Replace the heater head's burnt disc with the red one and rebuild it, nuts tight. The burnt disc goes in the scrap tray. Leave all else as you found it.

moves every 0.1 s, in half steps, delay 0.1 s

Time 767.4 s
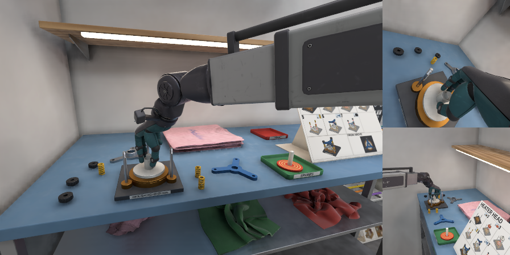C516 R474555359500600500429500571024t515525622i524565623m506565623r491531578l482532570e516501328

Rt500505500i500495499m500499500
Rt500501500i500495499
Ri499499500
Rt500507498i499499500m500495498r500500499
Rt501514496i499496499m499492497r500499496l501499497
R501496502t501515495i499494499m499491497l501499496
R501484502t501515495r500499496l502499496
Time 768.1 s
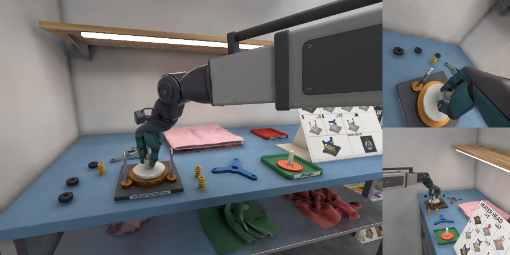C516 R474555359500600500430500571018t515529622i524560622m506563623r491531578l482532569e516501328

R501470504i499494499m500491497r500499496l502500496
R501458504r500499496l501500496
R503452501t501515495i499494498m500490496r500499496l501499496
R503450501t501516495r500499496l500499496
R501450502r500499496l500500496
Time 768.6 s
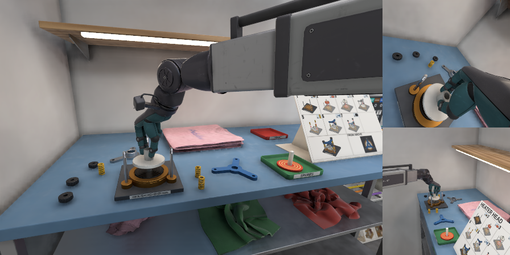C516 R474547359500600500430500571017t515530622i524560622m506563623r492529572l484531562e516494328

R501448504r500499496
R503450503r500499496l500501498
R510452509r500500496
R521458520
R536474533
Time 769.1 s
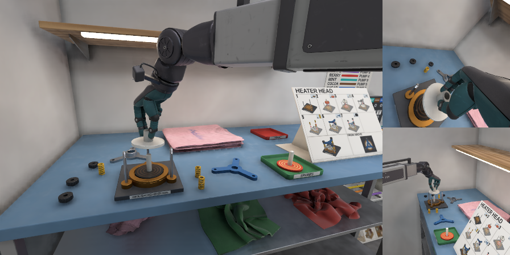C516 R475534360500600500429500571016t515530622i524560622m506563623r492528566l483531557e517483328

R552490544500502500500r500500497
R567500558
R577500567500502500500
R581500571500502500500
R582504573500504500500
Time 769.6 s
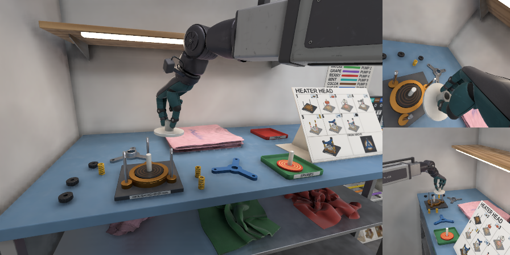C516 R489531372500600500430500572016t515530622i524560622m507563623r492528565l483531557e529481338

R579520570
R572540564
R554568546502502499500
R535590529
R516596513
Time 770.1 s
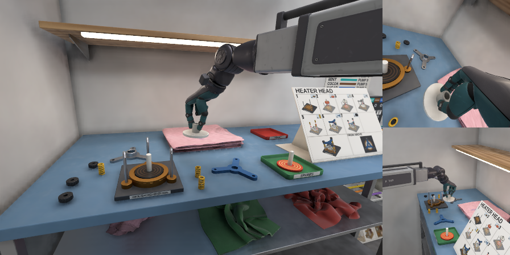C516 R508540389499600500432500573016t515530622i524560622m507563623r492528564l483531556e545488351

R506588504
R503568501
R503546501
R501524502
hold
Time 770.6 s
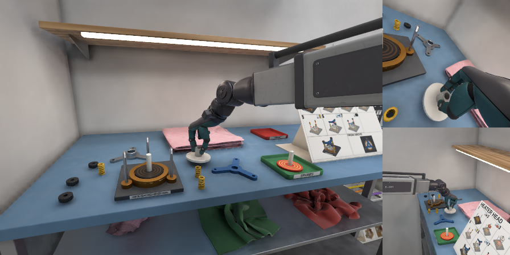C516 R510560391500600500432500573016t515530622i524560622m507563623r492528564l483531556e546505353

R500500500
hold
hold
hold
R501504502503500497500
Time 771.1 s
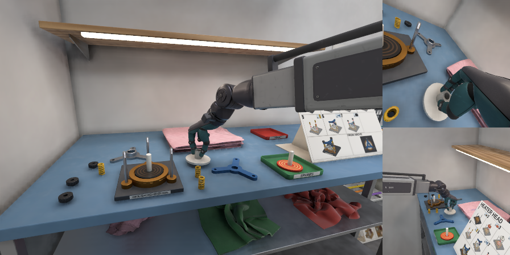C516 R510562391500600500432500573016t515530622i524560622m507563623r492528564l483531556e546506353

R500508500505500496500
R499510498503500497500
R502510499
R503506501
R503504501
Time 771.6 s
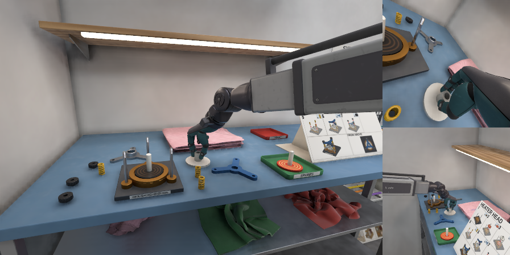C516 R510564390502600503432500573016t515530622i524560622m507563623r492528564l483531556e544508352

hold
hold
R501502502500502500500t500512496i499496499m499492497
R501500502500504500500t500504499i500499500m500497499r500500499
Rt500499500i500501500m500501500r500500499l500500499
R503502503r499500500l500500499
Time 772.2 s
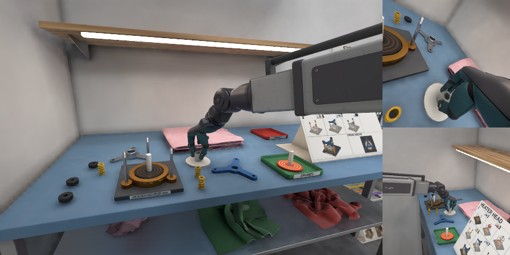C516 R510564390503600503433500575018t515529622i524560622m506563623r492528564l483531556e544508351

Ri500501500m500501500r499500500l500500501
R503498501t500499500i500501500m500501500r501500500l500500501
R503486501t500497500i500503500m500503500r501500500
R501472502t500494499i500508500m500508499r500500503l500500502
R500452500t500496500i500509501l500499506
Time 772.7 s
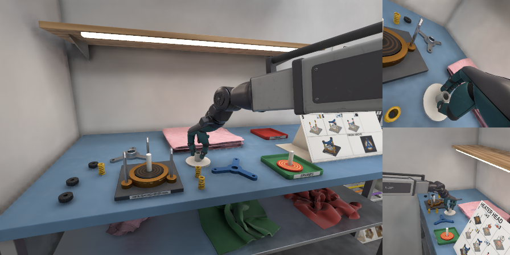C516 R510562390503600503433500575024t515526622i524563622m506566623r492528565l483531556e544507351

R493434494500498500500m500504500r499502507l500500510
R478424483m500501500r500501506l500500506
R462424470499496503500r500501505l500501507
R448442454r500501503l500501506
R435460444496496501500r500501503
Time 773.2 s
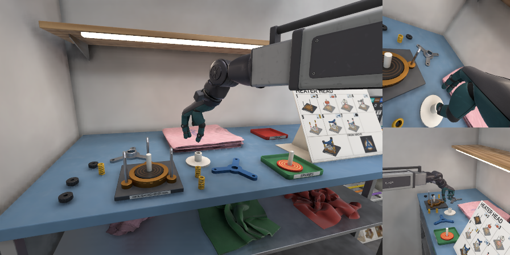C516 R504544385502600503432499573034t515523622i524571623m506572623r492529574l482531566e541493348

R429472439496496501500r500501502
R429480438497496503500r500501502l500501502
R429482438
R432484441497498503500
R442488450496498501500
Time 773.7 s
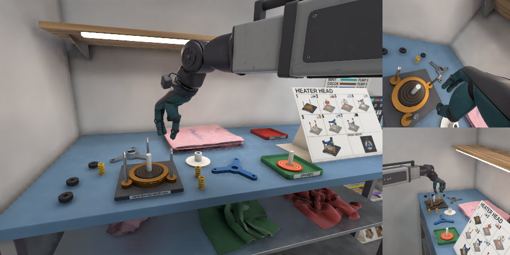C516 R484538368501600501430500571034t515523622i524571623m506572623r492531578l482532570e527487335

R453494461498496501500
R468514474
R482534486
R493540494
R500536500
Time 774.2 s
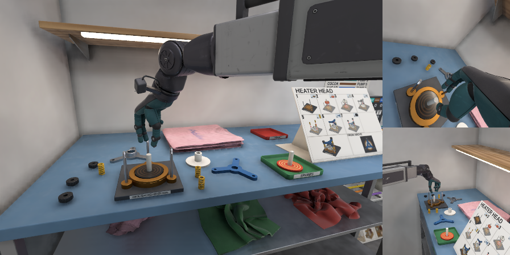C516 R474541359500600500429500570034t515523622i524571623m506572623r492531578l482532570e517488328

R501522502
R501508504
hold
hold
hold
R503508501t500504500i500495500m500497500
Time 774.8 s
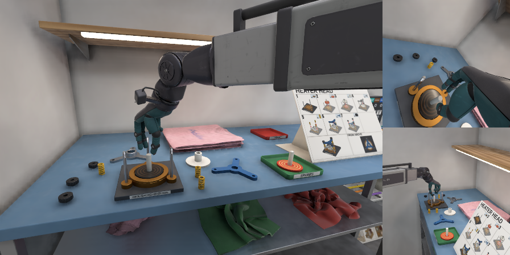C516 R474545359500600500429500570034t515523622i524571623m506572623r492531578l482532570e517493328

R503516501t500506500i500493500m500495500
R503522501t500506500i500493500m500495500
R503526503t500505500i499493499m500495500
R501524504t500505500i500493499m500495500
R501520502t500505500i500495499m500495500
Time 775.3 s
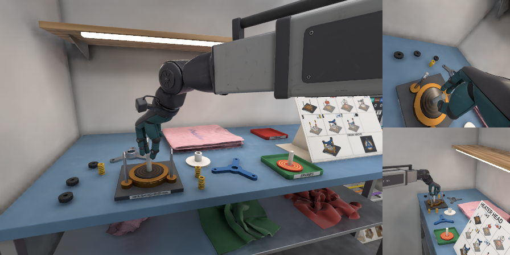C516 R475550359500600500429500570021t515529622i524563623m506566623r492531578l482532570e517496328

R503514501t500505500m500495500
R503508501t500505500i500496499m500495500
Rt500505500i500495499m500495500
R501502502t500500499i499500500m500495500
Rt500504498i499499500m500498499r500500499
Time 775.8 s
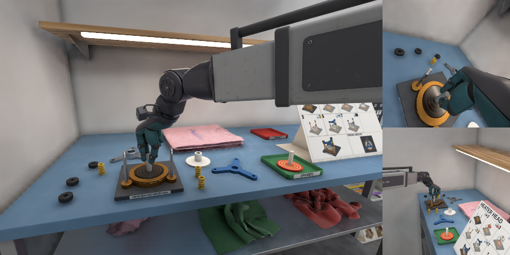C516 R475553359500600500429500570008t515535623i524557622m506559623r492531578l482532570e517499328

Rt501510496i499496499m500497498r500499496l501500498
Rt501511496l502499496
Ri499496499m499496498r500499496
Rt501510497i499496499m499495498r500499496l502499496
Ri499495499r500499496l501499496
R501496504t501510497r500499496l501499496
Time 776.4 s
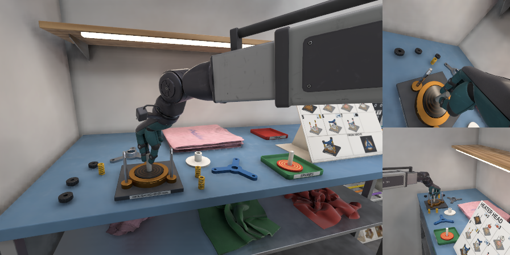C516 R475554359500600500429500570006t515536622i524556622m506558623r492530574l483531566e517499328

R501486504t501511496r500499496l501499496
R501472504r500499496l501500497
R503462501r500499496l501500497
R503456501t502512496m500494498r500499496
R501452502t502513495i498494498m500494497r500500496l500501498
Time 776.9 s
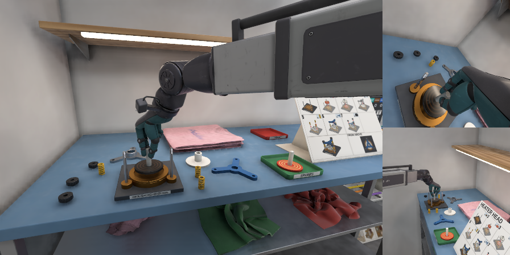C516 R475548359500600500429500570005t515537622i524556621m506558623r492529569l484530560e517495328

R503452501m500493497
R503452501r499500497l500501499
R501452504r499500497
R501452504
R501452502
